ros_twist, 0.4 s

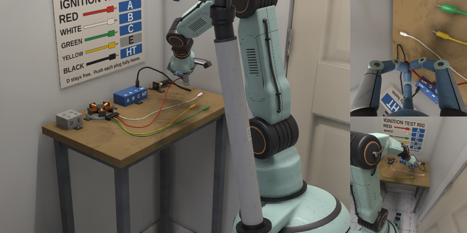R 446 -204 898, 33 -51 -80, 27 86 -44, 6, tips 0 -8 130, 11 5 134, -12 4 133. Base. Camera -608 1129 1480, 58 -71 -40, -77 -64 1

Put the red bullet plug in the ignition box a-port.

twist: {linear: {x: 0.074, y: 0.079, z: 0.046}, angular: {x: 0.56, y: -0.56, z: 0.10}}
gripper: {position: 0.000}
thumb: {thumb_x: 0.000, thumb_y: 0.005, thumb_z: -0.004}
index: {index_x: -0.003, index_y: -0.005, index_z: -0.002}
middle: {middle_x: 0.005, middle_y: -0.003, middle_z: -0.005}
cmd_vel: {linear: {x: 0.000, y: 0.000}, angular: {z: 0.000}}
